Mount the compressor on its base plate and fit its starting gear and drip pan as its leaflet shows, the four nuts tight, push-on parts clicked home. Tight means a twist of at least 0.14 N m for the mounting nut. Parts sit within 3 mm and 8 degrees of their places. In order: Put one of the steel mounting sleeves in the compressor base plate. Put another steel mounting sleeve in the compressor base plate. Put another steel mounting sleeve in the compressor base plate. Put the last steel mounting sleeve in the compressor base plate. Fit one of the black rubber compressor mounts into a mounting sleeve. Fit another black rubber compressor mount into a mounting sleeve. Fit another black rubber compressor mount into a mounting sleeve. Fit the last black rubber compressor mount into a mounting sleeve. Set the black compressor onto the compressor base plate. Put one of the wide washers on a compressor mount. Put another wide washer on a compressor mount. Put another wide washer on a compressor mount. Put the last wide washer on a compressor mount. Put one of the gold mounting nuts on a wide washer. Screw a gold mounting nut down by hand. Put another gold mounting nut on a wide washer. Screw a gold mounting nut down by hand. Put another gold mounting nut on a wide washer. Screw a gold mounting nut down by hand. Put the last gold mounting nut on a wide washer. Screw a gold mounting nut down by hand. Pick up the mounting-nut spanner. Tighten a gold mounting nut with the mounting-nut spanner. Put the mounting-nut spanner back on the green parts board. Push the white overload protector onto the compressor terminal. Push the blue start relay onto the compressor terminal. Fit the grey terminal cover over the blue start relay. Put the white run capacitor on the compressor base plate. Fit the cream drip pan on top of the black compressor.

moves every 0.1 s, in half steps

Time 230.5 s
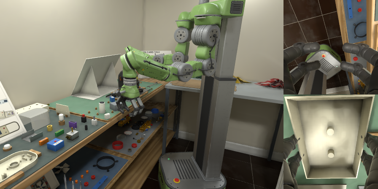C517 R474597685500600500591500458110t518437648i518563648m482563648r482437648e539548645 L488592466499600502423498564035t518526631i518475631m482474631r482525630e553545503

R504498498
hold
Rt500517502i500472502m500472502r500527502
Rt500506501i500491502m500491502r500509502
Rt500499500i500501500m500501500r500499500
Rt500499500i500501500m500501500r500499500
Rt500498500i500501500m500501500r500498500
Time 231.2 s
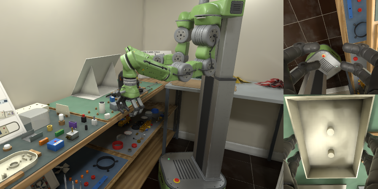C517 R474597684500600500591500458115t518434647i518565648m482565648r482434648e539548645 L488592466499600502423498564035t518526631i518475631m482474631r482525630e553545503

Rt500498500i500502500m500502500r500498500
Rt500493500i500505500m500506500r500495500
Rt500493500i500506500m500507500r500494500
Rt500495499i500505499m500505499r500495499
Rt500498499i500503499m500503499r500497499
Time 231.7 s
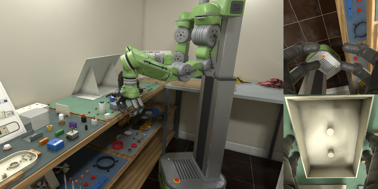C517 R474597684500600500591500458126t518427647i518572648m482572647r482428647e539548645 L488592466499600502423498564035t518526631i518475631m482474631r482525630e554545503

Ri500502499
hold
Rr500499500
Ri500501500
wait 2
R502490499t500506500i500494500m500495500r500506500
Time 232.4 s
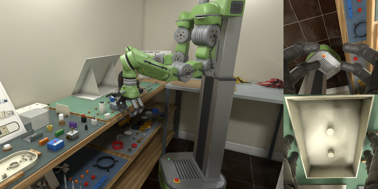C517 R474597684500600500591500458126t518426646i518574647m482573647r482426647e539548645 L488592466499600502423498564035t518526631i518475631m482474631r482525630e553545503

R502482499t500512500i500488500m500489500r500511500
R502476499t500512500i500489500m500489500r500511500
R502476499t500510500i500490500m500489500r500510500
R500474500500502500500t500502501i500495501m500495501r500504501
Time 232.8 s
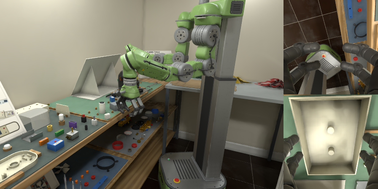C517 R474593684500600500591500458112t518436646i518565646m482564646r482436647e539546645 L488592466499600502423498564035t518526631i518475631m482474631r482525630e553545503

R496472500500508500500t500508503i500480503m500480503r500519503
R487474499500518500500t500519504i500465503m500466503r500533503
R478476499500528500500t500524503i500461501m500462501r500540501
R473480499500536500500i500464501m500464501
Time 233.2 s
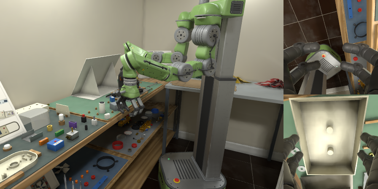C517 R470588684500600500583500444109t518436648i518561648m482561647r482436647e536543646 L488592466499600502423498564035t518526631i518475631m482474631r482525630e554545503

R469484499500542500500r500541501
R469488499501544502500
R469490499501544502500
R470494501501542502500
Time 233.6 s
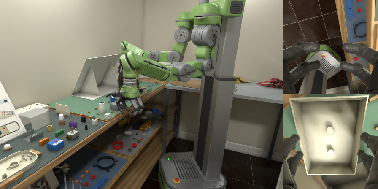C517 R463586684500600500561500421095t518442649i518554649m482554649r482445649e530542648 L488592466499600502423498564035t518526631i518475631m482474631r482525630e554545503

R469496503501542502500
R468502506500542500500t500518497i500471492m500472492r500528492
R468502508500544500500t500516495r500516493
R476502506501536502500t500483498i500514493m500514493r500484493
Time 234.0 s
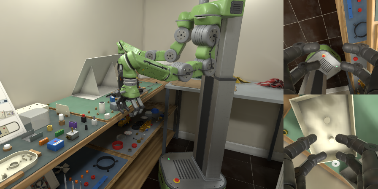C517 R456586686501600501534500406029t518470647i518515643m482515642r482485643e523541650 L488592466499600502423498564035t518526631i518475631m482474631r482525630e554545503

R490500502t500481499i500517489m500516489r500483489
R500500500t500489500i500513489m500512489r500487489
Rt500508493i500500491m500499491r500501491
R504498498500500500500t500513489i500500496m500500496r500500496
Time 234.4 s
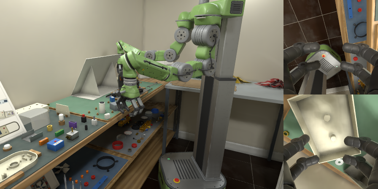C517 R455587686500600501530501405055t518458644i518529632m482529631r482471632e522541651 L488592466499600502423498564035t518526631i518475631m482474631r482525630e554545503

R498498501500504500500t500511487i500498499m500498499r500502499
R488500503498516501500t500512489i500497500m500498500r500503500
R482506504498528501500t500509495i500497499m500497499r500503499
R478508505500538500500t500506500i500488495m500488495r500512495
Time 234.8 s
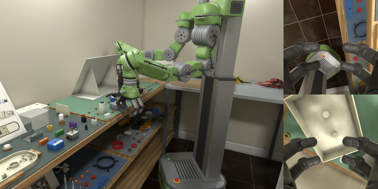C517 R453587686500600500519500402040t518471632i518527631m482527631r482473631e520540652 L488592466499600502423498564035t518526631i518475631m482474631r482525630e554545503

R478512505500542500500t500497500i500499500m500499500r500501500
R481514502501544502500t500502498i500501501m500501501r500499501
R485516500501542502500t500502498i500505502r500495502
R488516499501540502500
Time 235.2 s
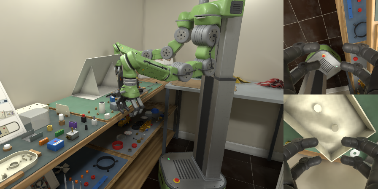C517 R448591687500600500484500401036t518473631i518525630m482525630r482475630e516540653 L488592466499600502423498564035t518526631i518475631m482474631r482525630e554545503

R492516497501538502500
R496516495500534500500m500501500
R498514496500526500500
R499510498501520502500
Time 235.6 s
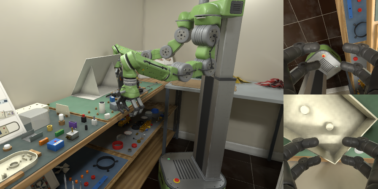C517 R446595687500600500462500407036t518474631i518526631m482526630r482474630e515541653 L488592466499600502423498564035t518526631i518475631m482474631r482525630e554545503

R501504497501512502500
R503500497500506500500
hold
R502498499
hold
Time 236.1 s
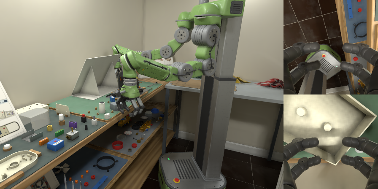C517 R446596686500600500458500409036t518474631i518526631m482526630r482474630e515542653 L488592466499600502423498564035t518526631i518475631m482474631r482525630e554545503

R503498501500498500500t500496500i500504500m500504500r500496500
R504496500500494500500t500492503i500510505m500510505r500490505
R508496499501490502500t500489509i500512511m500512511r500488511
R509494500501488502500t500485515i500514514m500514514r500486514
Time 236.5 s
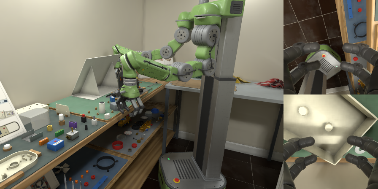C517 R446595687499600501463500407057t518464637i518537638m482537638r482466637e516542653 L488592466499600502423498564035t518526631i518475631m482474631r482525630e554545503

R511494500500486500500t500484512i500517511m500517511r500482512
R513500501499484498500t500483506i500519506m500519506r500472508
R513504501497480499500t500483501i500521502m500520502r500464502
R512500503497478499500t500479500i500522500m500519500r500471498
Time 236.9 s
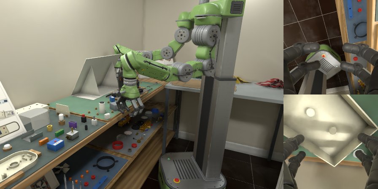C517 R448594687499600500475500403101t518443647i518559647m482560647r482435647e517543652 L488592466499600502423498564035t518526631i518475631m482474631r482525630e554545503

R512492501500476500500t500484501i500524498m500517500r500484499
R515490500500476500500t500488500i500514498r500495500
R517490499500474500500t500492499i500507499
R515490500500474500500t500494499m500501500
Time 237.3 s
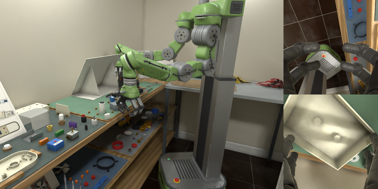C517 R451593687499600500494500400126t519426647i518577646m482574647r482425646e519543652 L488592466499600502423498564035t518526631i518475631m482474631r482525630e554545503

R513492501500474500500t500498500i500498501
R513492501500476500500i500497501
R515492500499476498500
R515490500499474498500
